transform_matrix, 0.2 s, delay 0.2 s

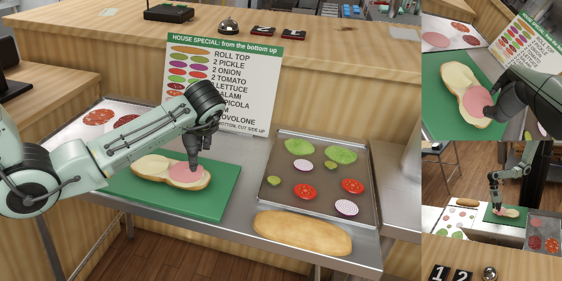R 560 -132 84, 0 0 -100, 84 54 0, 19, tips 19 30 148, 20 83 150, 8 52 88, -13 48 79. Base. Camera -44 -516 609, 73 40 -54, 50 -86 4
matrix: -0.544 0.839 0.002 0.560 0.839 0.544 -0.002 -0.132 -0.002 0.001 -1.000 0.084; gripper: 0.019; thumb: 0.019 0.030 0.148; index: 0.020 0.083 0.150; middle: 0.008 0.052 0.088; ring: -0.013 0.048 0.079
base: 0.000 0.000 0.000

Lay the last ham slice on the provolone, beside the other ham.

matrix: -0.540 0.841 0.002 0.559 0.841 0.540 -0.002 -0.120 -0.002 0.001 -1.000 0.091; gripper: 0.022; thumb: 0.019 0.028 0.148; index: 0.019 0.085 0.150; middle: 0.008 0.052 0.089
